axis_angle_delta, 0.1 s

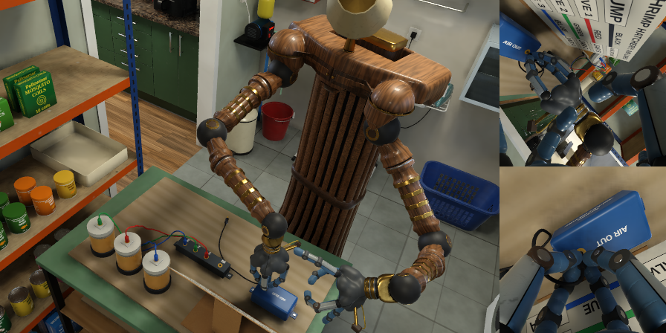R 601 253 105, 1 8 -100, 88 48 5, 7, tips 0 -14 178, 13 0 179, 0 12 179, -14 -1 179. L 629 415 292, 40 -77 -50, 90 43 5, 28, tips 0 24 163, 146 0 158, 0 -24 163, -146 0 157. Base. Camera 1339 731 1364, -58 -50 -65, -71 69 11

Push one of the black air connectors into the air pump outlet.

right position: 0.0 0.0 -0.5; rotation: 0.83 -0.32 0.47 0.1; gripper: 0.0; thumb: 0.0 1.8 -1.1; index: -2.8 -0.1 -1.9; middle: 0.0 -2.8 -1.9; ring: 2.7 0.1 -1.8
left position: 0.0 0.0 0.0; gripper: 2.8; thumb: 0.0 0.0 0.0; index: 0.0 0.0 0.0; middle: 0.0 0.0 0.0; ring: 0.0 0.0 0.0
base: 0.0 0.0 0.0
